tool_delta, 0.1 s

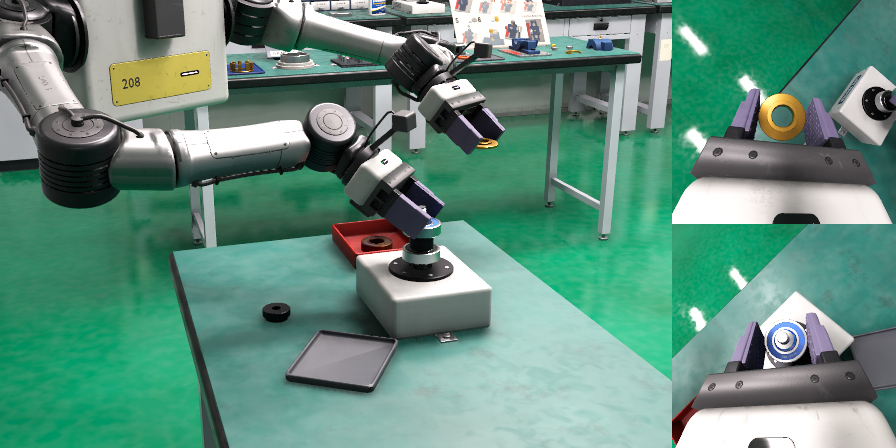R 112 382 1134, 76 56 -33, -39 0 -92, 51. L 227 332 1376, 59 60 -53, -67 0 -74, 55. Base. Camera 521, -1 33 95, 100 2 0

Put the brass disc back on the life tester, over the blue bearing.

R500500500500500500513 L500500500500500500490 B500500500
